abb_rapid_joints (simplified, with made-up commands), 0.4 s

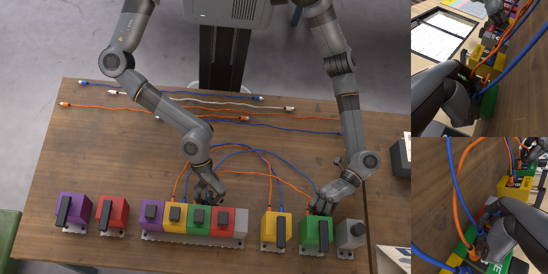R joints 49 32 -69 88 24 -44 -22, 669 -9 40, 68 -27 -68, 15 96 -24, 0, tips 13 36 107, 25 56 110, 6 45 63, -14 42 56. L joints 15 37 -6 56 -53 49 49, 662 348 39, 71 -18 -68, -32 78 -54, 0, tips 7 -38 106, 24 -53 109, 6 -45 63, -14 -43 57. Torso joints 709. Base. Camera 992 -2 1234, -43 -2 -90, -10 99 2
T_ROB_R: MoveAbsJ [49.0,32.5,-68.5,87.6,23.6,-43.7,-22.1], v10, fine, tool0;
T_ROB_R: g_MoveTo 0.0;
T_ROB_R: Set_thumb [13.4,35.8,107.3];
T_ROB_R: Set_index [24.8,56.4,109.5];
T_ROB_R: Set_middle [5.6,45.2,63.4];
T_ROB_R: Set_ring [-13.5,42.5,56.0];
T_ROB_L: MoveAbsJ [14.8,36.6,-5.9,55.8,-53.4,49.4,48.8], v10, fine, tool0;
T_ROB_L: g_MoveTo 0.0;
T_ROB_L: Set_thumb [7.2,-37.6,106.5];
T_ROB_L: Set_index [24.4,-52.8,109.3];
T_ROB_L: Set_middle [5.6,-44.6,63.2];
T_ROB_L: Set_ring [-13.5,-42.6,56.7];
Set_torso [709.3];
Set_base [0.0,0.0,0.0];

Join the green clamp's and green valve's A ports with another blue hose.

T_ROB_R: MoveAbsJ [49.0,32.5,-68.7,87.7,23.8,-43.7,-22.2], v20, fine, tool0;
T_ROB_R: g_MoveTo 2.6;
T_ROB_R: Set_thumb [13.7,32.6,107.0];
T_ROB_R: Set_index [24.9,59.7,109.5];
T_ROB_R: Set_middle [5.6,45.2,63.5];
T_ROB_L: MoveAbsJ [14.6,36.7,-6.0,56.1,-53.5,49.7,48.8], v20, fine, tool0;
T_ROB_L: g_MoveTo 19.1;
T_ROB_L: Set_thumb [17.3,-20.4,109.4];
T_ROB_L: Set_index [26.9,-71.3,108.9];
T_ROB_L: Set_middle [5.6,-44.6,75.2];
T_ROB_L: Set_ring [-13.3,-40.9,66.9];
Set_base [-0.1,0.0,0.0];
